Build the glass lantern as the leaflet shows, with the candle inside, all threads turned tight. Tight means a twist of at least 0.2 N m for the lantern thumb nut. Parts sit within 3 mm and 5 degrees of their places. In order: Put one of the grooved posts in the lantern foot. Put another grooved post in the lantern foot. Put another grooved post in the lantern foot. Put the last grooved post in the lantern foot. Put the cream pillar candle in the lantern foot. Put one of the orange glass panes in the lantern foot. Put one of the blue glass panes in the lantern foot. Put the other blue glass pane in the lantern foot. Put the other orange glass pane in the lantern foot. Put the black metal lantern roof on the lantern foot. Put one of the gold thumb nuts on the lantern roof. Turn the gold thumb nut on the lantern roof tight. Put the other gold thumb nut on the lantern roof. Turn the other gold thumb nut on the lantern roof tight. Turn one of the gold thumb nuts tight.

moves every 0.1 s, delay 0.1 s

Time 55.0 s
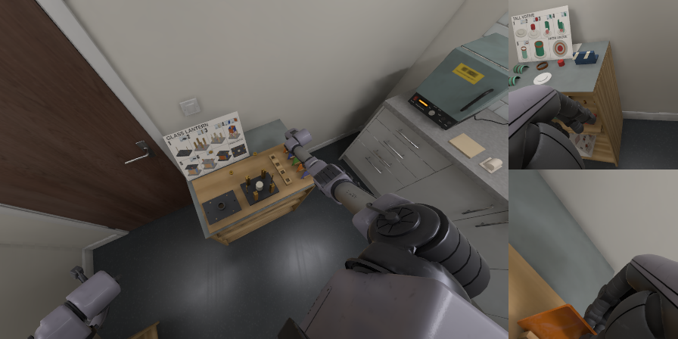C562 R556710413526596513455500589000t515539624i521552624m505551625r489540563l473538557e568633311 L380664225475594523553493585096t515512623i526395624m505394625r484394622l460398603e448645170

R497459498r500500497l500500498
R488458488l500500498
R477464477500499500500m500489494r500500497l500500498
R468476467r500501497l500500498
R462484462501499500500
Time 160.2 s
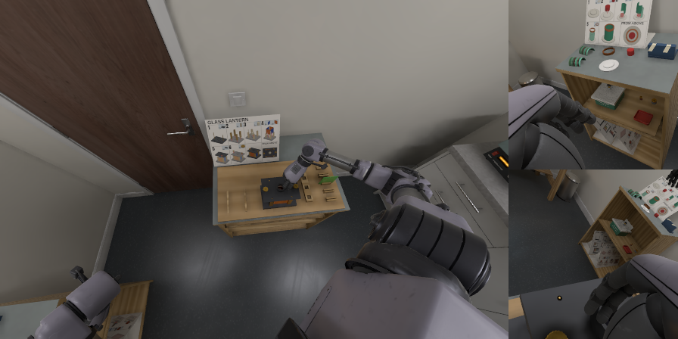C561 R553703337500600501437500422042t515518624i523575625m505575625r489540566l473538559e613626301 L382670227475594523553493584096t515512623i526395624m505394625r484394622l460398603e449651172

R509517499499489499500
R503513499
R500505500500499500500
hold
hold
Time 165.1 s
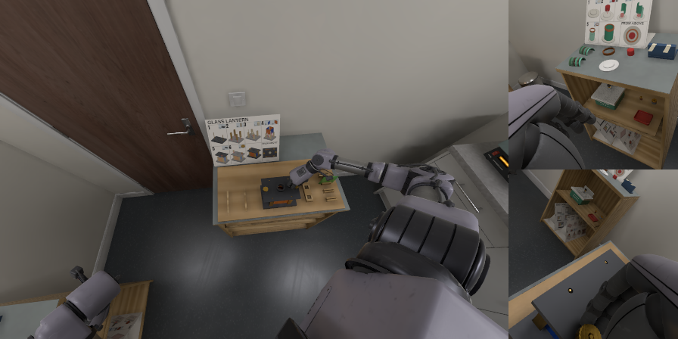C562 R555708336500600500408500461018t513527624i522560625m505560625r488543556l472540551e623616299 L381670227475594523553493584096t515512623i526395624m505394625r484394622l460398603e449651172

Rt505514497i499493498m500493497
Rt500500499i500501500m500499500
Rt500500499m500501500
Rt501500500i500501500
Rt501500500m500501499
Rt501499500i500501499m500501499
Rt501495500i501506500m500506500r500499502l500499501
Rt502492500i501512499m500510500r500499505l500499504
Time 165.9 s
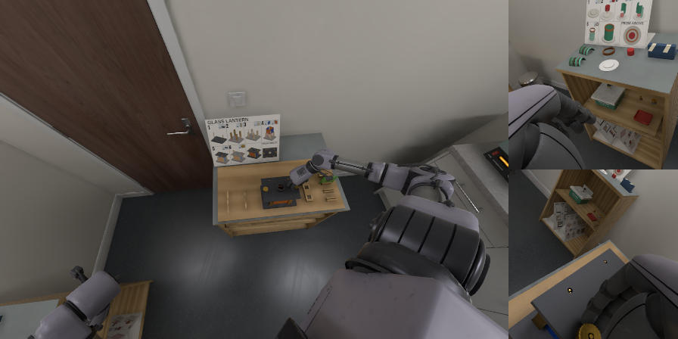C562 R555708336500600500408500462025t513524624i522564625m505564625r488543556l472540551e623616299 L381670227475594523553493584096t515512623i526395624m505394625r484394622l460398603e449651172

Rt501492500i501514499m500512500r500497506l500499505
Rt501496500i501509500m500508500r500498507l500499505
Rt500500501i500503500r500499505l500499504
Rt500501500r500500504l500499504
Rt500501500i500499500l500499503
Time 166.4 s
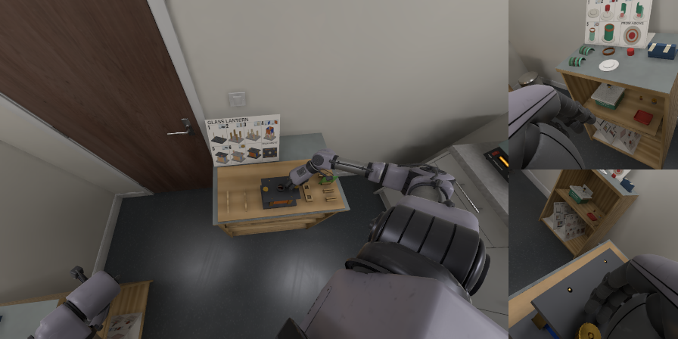C561 R555708336500600500408500462043t515518624i523576625m505575625r489540565l473538558e623616299 L381670227475594523553493584096t515512623i526395624m505394625r484394622l460398603e449651172

hold
hold
R500490500t500497500i500503500m500503500
R499479499t500495500i500505500m500505500
R494472492499500499500
R487473481496500498500
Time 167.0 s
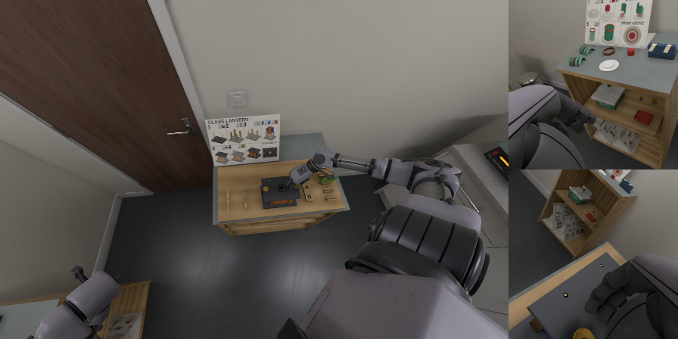C562 R555702336500600500408500462049t515515624i523579625m505579625r489540566l473538559e626605305 L382670227475594523553493584096t515512623i526395624m505394625r484394622l460398603e449651172

R480476471493500498500
R477480468492500497500
R476482465492500497500
R476483466492500497500
R476483467492500497500
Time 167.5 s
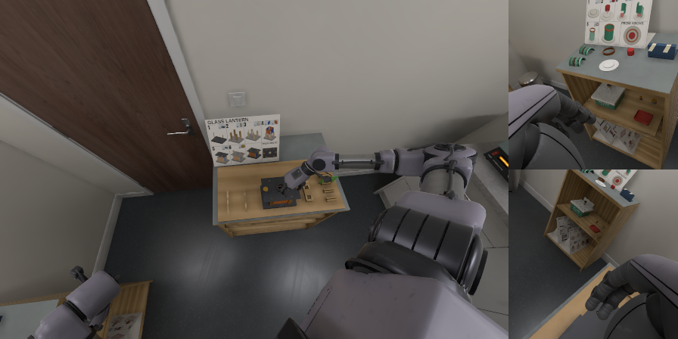C561 R544690319505599488408500462052t515513624i524580625m505580625r489540566l473538559e626604305 L381670227475594523553493584096t515512623i526395624m505394625r484394622l460398603e449651172

R476484467493500497500
R479486472494500498500
R483489478495500498500
R491494488
R497498496
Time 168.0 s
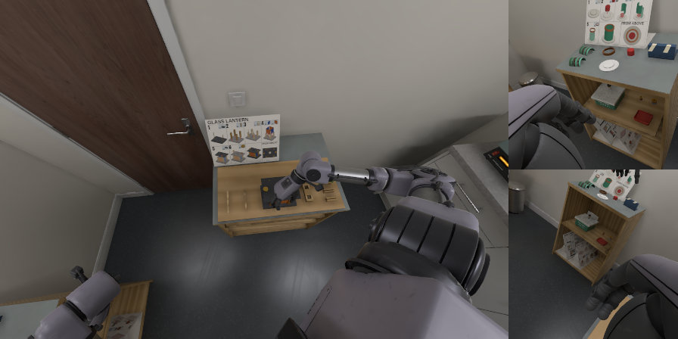C562 R533683304510597477408501462052t515513624i524580625m505580625r489540566l473538559e623620295 L381670227475594523553493584096t515512623i526395624m505394625r484394622l460398603e449651172

hold
hold
hold
hold
hold
